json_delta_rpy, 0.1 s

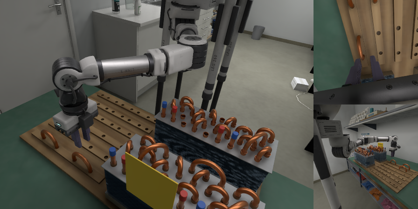R 867 19 133, -1 0 -100, -100 -5 1, 22. Base. Camera 1113 415 596, -69 -41 -59, -55 83 7

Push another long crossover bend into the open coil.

{"arm": {"position": {"x": 2.3, "y": -1.1, "z": -7.0}, "rotation": {"roll": 0.1, "pitch": -0.5, "yaw": -0.5}}}
